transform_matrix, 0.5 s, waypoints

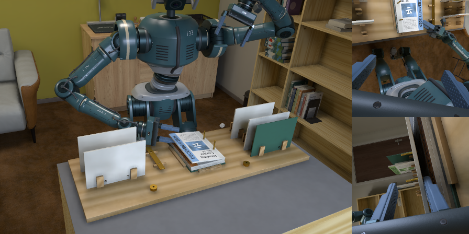R 394 -75 904, 42 91 -7, 1 -9 -100, 43. L 293 166 1268, 11 -41 -90, -21 -90 38, 110. Base. Camera 1456 -485 1609, -82 31 -48, 32 94 6
right matrix: 0.909 0.010 0.417 0.394 -0.415 -0.085 0.906 -0.075 0.044 -0.996 -0.073 0.904; gripper: 0.043
left matrix: 0.971 -0.214 0.108 0.293 -0.152 -0.898 -0.413 0.166 0.186 0.384 -0.904 1.268; gripper: 0.110
base: 0.000 0.000 0.000

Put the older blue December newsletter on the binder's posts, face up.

right matrix: 0.908 0.007 0.418 0.377 -0.417 -0.056 0.907 -0.114 0.030 -0.998 -0.048 0.907
